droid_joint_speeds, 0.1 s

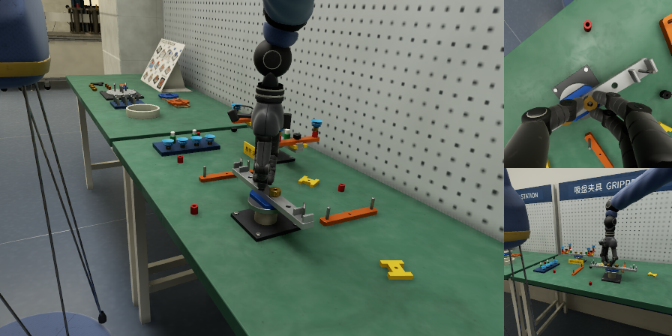R joints 90 64 -112 123 -72 -12 92, 564 -388 106, 0 0 -100, 58 82 0, 10, tips 0 -17 176, 15 17 178, -15 14 177. Torso joints 836. Base. Camera 152 -1046 446, 46 80 -38, 88 -48 6

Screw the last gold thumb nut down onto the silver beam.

[-0.07, 0.02, 0.07, 0.06, -0.03, -0.14, 0.98, 1.00, 0.000, 0.000, 0.000, 0.000, 0.000, 0.000, 0.000, 0.000, 0.000, 0.002, 0.000, 0.000, 0.00]
